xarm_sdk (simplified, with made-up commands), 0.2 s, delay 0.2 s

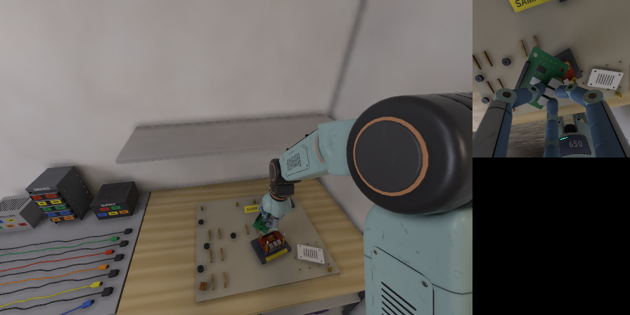R 452 -1 165, 9 1 -100, -70 -71 -7, 16, tips 0 -18 146, 12 8 144, -12 9 144. Base. Camera 56 195 734, 81 -14 -56, -17 -99 0
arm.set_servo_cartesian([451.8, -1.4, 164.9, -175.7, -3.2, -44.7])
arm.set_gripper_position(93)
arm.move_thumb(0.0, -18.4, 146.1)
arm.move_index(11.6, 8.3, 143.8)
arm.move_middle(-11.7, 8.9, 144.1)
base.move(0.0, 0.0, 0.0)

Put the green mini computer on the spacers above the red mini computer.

arm.set_servo_cartesian([420.1, -15.1, 148.2, -176.6, 0.0, -73.8])
arm.set_gripper_position(4)
arm.move_thumb(0.0, -10.7, 143.0)
arm.move_index(7.0, 4.2, 141.4)
arm.move_middle(-6.1, 3.9, 141.0)
base.move(-0.1, 0.1, 0.0)
